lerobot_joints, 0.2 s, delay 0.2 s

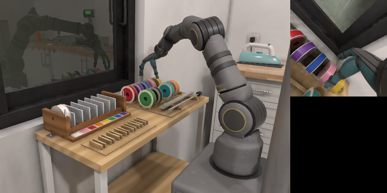R joints 9 29 -35 76 47 56 -55, 544 -234 85, 0 1 -100, 100 0 0, 81, tips 13 -8 104, 18 85 106, 3 86 106. Torso joints 424. Base. Camera -76 667 322, 55 -78 -30, -81 -58 2
{"j1.pos": 9.2, "j2.pos": 28.6, "j3.pos": -34.7, "j4.pos": 76.0, "j5.pos": 46.5, "j6.pos": 55.9, "j7.pos": -54.9, "grip.pos": 100, "thumb_x.pos": 12.6, "thumb_y.pos": -7.9, "thumb_z.pos": 104.1, "index_x.pos": 18.0, "index_y.pos": 85.3, "index_z.pos": 105.5, "middle_x.pos": 3.2, "middle_y.pos": 86.0, "middle_z.pos": 105.5, "t1.pos": 423.9, "forward.pos": 0.0, "left.pos": 0.0, "turn_left.pos": 0.0}

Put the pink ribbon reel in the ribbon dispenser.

{"j1.pos": 7.3, "j2.pos": 30.0, "j3.pos": -35.2, "j4.pos": 83.0, "j5.pos": 50.4, "j6.pos": 48.8, "j7.pos": -60.6, "grip.pos": 100, "thumb_x.pos": 12.6, "thumb_y.pos": -7.4, "thumb_z.pos": 104.5, "index_x.pos": 17.9, "index_y.pos": 86.1, "index_z.pos": 105.6, "middle_x.pos": 3.3, "middle_y.pos": 86.2, "middle_z.pos": 105.5, "t1.pos": 424.7, "forward.pos": -0.1, "left.pos": -0.1, "turn_left.pos": 0.0}
